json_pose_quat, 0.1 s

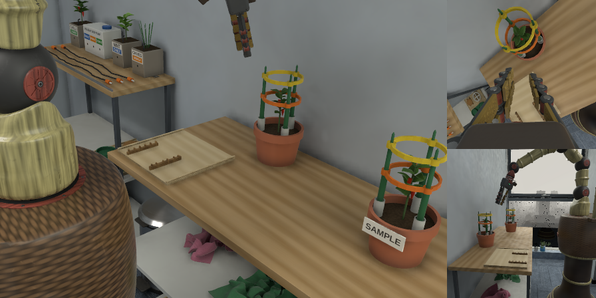R 685 204 1173, 37 11 -92, -46 -84 -29, 29. Camera -160 -783 1501, 56 70 -44, 79 -61 3
{"arm": {"position": [0.685, 0.204, 1.173], "rotation": [0.106, -0.944, 0.264, -0.167], "gripper": 0.029}}

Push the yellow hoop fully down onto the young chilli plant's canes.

{"arm": {"position": [0.682, 0.203, 1.176], "rotation": [0.105, -0.944, 0.264, -0.166]}}
